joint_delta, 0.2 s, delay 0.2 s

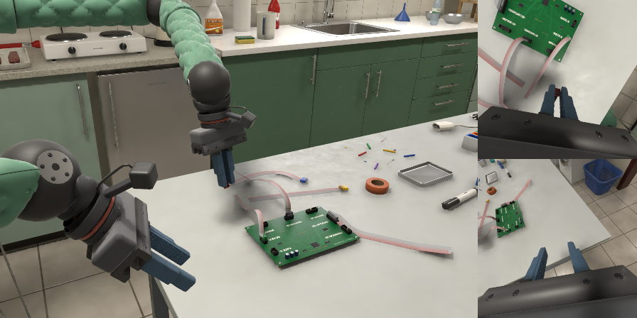R joints 95 65 -108 123 -134 46 -123, 762 -274 169, 66 24 -71, 35 -94 0, 41. L joints 89 40 -101 108 -102 69 27, 770 91 104, 18 -13 -98, -69 -73 -3, 11. Torso joints 674. Camera 882 -697 536, -10 90 -43, 99 11 1

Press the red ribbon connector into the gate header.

R501500500501501501500500 L507425504431567595640489 T499
